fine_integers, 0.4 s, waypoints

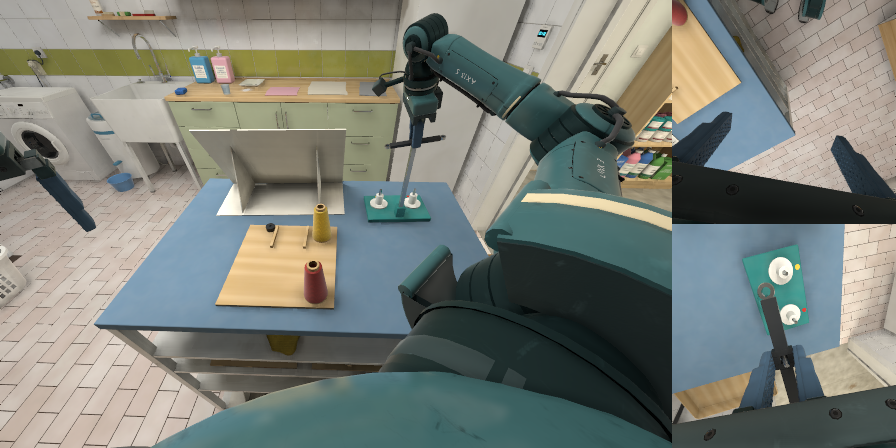R 378 -609 264, 2 -25 -97, 73 -66 19, 21. L 460 69 318, 0 0 -100, 0 100 0, 110. Base. Head -44 42. Camera 90 -58 509, 54 -52 -67, -69 -72 0
37750,-60869,26441,26571,11521,-1268,2129,45960,6881,31795,-16,31413,-1,11000,0,0,0,-7660,7309

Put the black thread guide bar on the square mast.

37778,-61299,26177,28085,12178,-334,0,45966,6899,31794,-12,31411,1,11000,9,4,0,-7551,7312
